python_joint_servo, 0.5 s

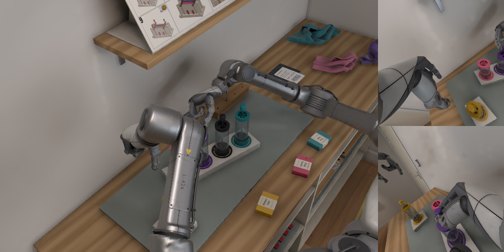R joints 63 33 -28 89 97 -67 40, 685 22 219, -47 69 -54, 83 56 -1, 6, tips 16 35 134, 17 65 135, 7 49 68, -11 46 60. L joints 84 77 -47 112 83 -88 50, 638 304 344, 0 0 -100, -100 8 0, 41, tips 12 -12 134, 16 -90 136, 7 -47 80, -11 -43 71. Torso joints 647. Base. Camera 92 701 1084, 50 -52 -69, -76 -64 -6
right.servo_j([1.102, 0.581, -0.493, 1.546, 1.692, -1.164, 0.696])
right.gripper.move(0.006)
right.move_thumb(0.016, 0.035, 0.134)
right.move_index(0.017, 0.065, 0.135)
right.move_middle(0.007, 0.049, 0.068)
right.move_ring(-0.011, 0.046, 0.060)
left.servo_j([1.473, 1.340, -0.826, 1.949, 1.453, -1.544, 0.879])
left.gripper.move(0.041)
left.move_thumb(0.012, -0.012, 0.134)
left.move_index(0.016, -0.090, 0.136)
left.move_middle(0.007, -0.047, 0.080)
left.move_ring(-0.011, -0.043, 0.071)
torso.move(0.647)
base.move(0.000, 0.000, 0.000)

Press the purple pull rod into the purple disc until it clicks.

right.servo_j([1.080, 0.576, -0.511, 1.538, 1.688, -1.146, 0.666])
right.gripper.move(0.000)
right.move_thumb(0.021, 0.073, 0.115)
right.move_index(0.025, 0.025, 0.113)
left.servo_j([1.470, 1.336, -0.829, 1.944, 1.448, -1.541, 0.876])
left.move_thumb(0.012, -0.011, 0.134)
left.move_middle(0.006, -0.047, 0.080)
torso.move(0.648)
